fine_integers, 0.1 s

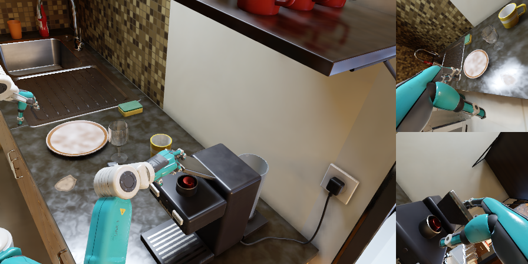R 262 -435 342, 50 -32 -81, 67 -44 59, 62, tips 10 -5 82, 15 66 83, 4 67 83, -7 26 44, -14 26 39. L 415 -21 303, 0 0 -100, -100 0 0, 63, tips 10 8 81, 14 -69 82, 3 -70 83, -8 -70 80, -19 -69 68. Camera -253 -504 818, 82 4 -58, 13 -98 12
26207,-43524,34233,22477,12147,3983,6162,1014,-485,8204,1524,6610,8262,374,6723,8256,-701,2612,4379,-1425,2576,3922,41466,-2079,30338,-22210,22212,50,6340,995,759,8135,1392,-6942,8211,264,-6974,8270,-828,-7024,8021,-1857,-6865,6761

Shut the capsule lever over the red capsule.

24669,-42360,31247,22041,13227,4346,6174,1027,-552,8170,1520,6687,8272,373,6734,8255,-712,2620,4397,-1403,2572,3901,41479,-2046,30325,-22213,22210,60,6340,995,759,8134,1392,-6942,8211,264,-6974,8270,-828,-7024,8021,-1857,-6865,6761
